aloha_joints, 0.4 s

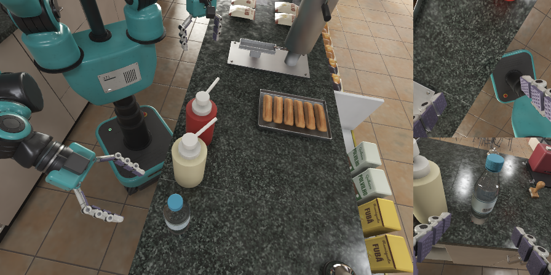R joints 15 34 138 47 63 -67, 686 -181 161, 61 51 -61, 65 -76 0, 100. L joints 14 -15 118 1 87 -17, 335 253 199, 5 0 -100, -5 -100 0, 116. Torso joints 221. Camera 901 -160 669, -41 36 -84, 57 82 8
[0.252, -0.254, 2.066, 0.013, 1.516, -0.300, 1.00, 0.260, 0.595, 2.408, 0.818, 1.098, -1.172, 0.86, 0.221]

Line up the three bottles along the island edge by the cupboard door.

[0.252, -0.254, 2.066, 0.013, 1.516, -0.299, 1.00, 0.289, 0.546, 2.387, 0.829, 1.123, -1.194, 0.86, 0.221]
